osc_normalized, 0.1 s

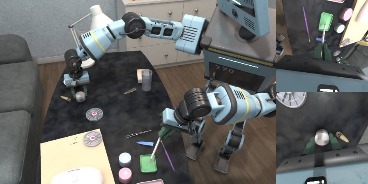R 557 -642 33, 0 -1 -100, 76 -65 1, 46. L 648 -139 126, 8 -44 -89, 51 -75 42, 6. Camera 1162 55 776, -66 -39 -64, -51 86 0

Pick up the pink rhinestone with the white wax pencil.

[0.000, 0.000, 0.000, 0.000, 0.000, 0.000, 0.34, 0.000, -0.005, -0.006, 0.000, 0.000, 0.000, 1.00]
